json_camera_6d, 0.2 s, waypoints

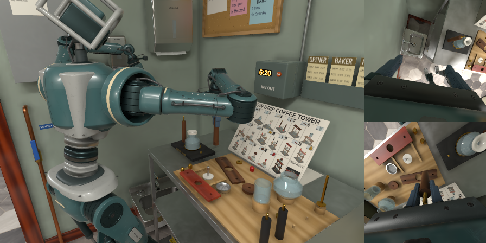R 153 6 977, 1 94 33, -22 -32 92, 24. L -231 -217 1284, 32 86 39, 50 20 -84, 110. Base. Camera 566, -2 -94 -33
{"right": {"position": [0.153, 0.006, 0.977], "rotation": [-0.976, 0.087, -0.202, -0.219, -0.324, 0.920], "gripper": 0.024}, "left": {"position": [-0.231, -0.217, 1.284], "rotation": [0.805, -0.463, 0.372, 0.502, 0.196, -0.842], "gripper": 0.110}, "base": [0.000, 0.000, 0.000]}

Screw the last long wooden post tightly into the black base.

{"right": {"position": [0.128, 0.009, 1.028], "rotation": [-0.901, 0.157, -0.405, -0.435, -0.296, 0.850], "gripper": 0.013}, "left": {"position": [-0.231, -0.217, 1.284], "rotation": [0.804, -0.463, 0.372, 0.502, 0.195, -0.842], "gripper": 0.110}, "base": [0.000, 0.000, 0.000]}
